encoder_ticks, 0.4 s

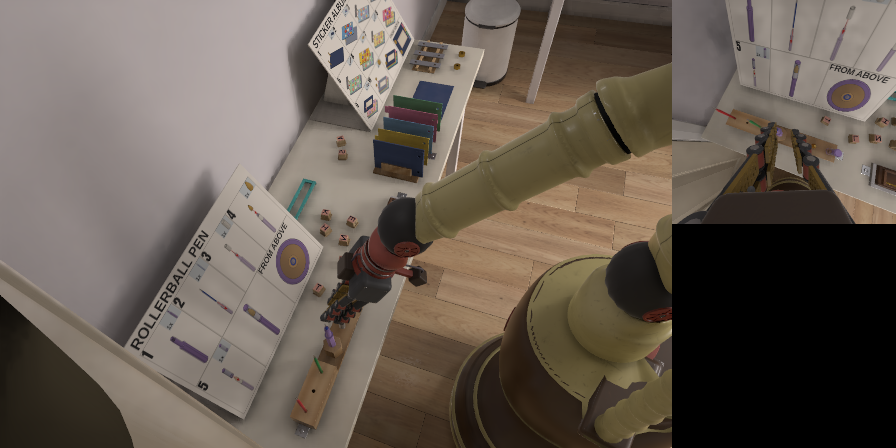R joints -33 -9 21 118 6 22 -5, 465 298 180, 37 28 -89, 56 -83 -3, 22. Torso joints 63. Camera 180 545 997, 39 -40 -83, -82 -56 -11
1670,1946,2291,3392,2111,2295,1990,22,63

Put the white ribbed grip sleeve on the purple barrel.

1702,1963,2345,3433,2083,2196,2015,22,63
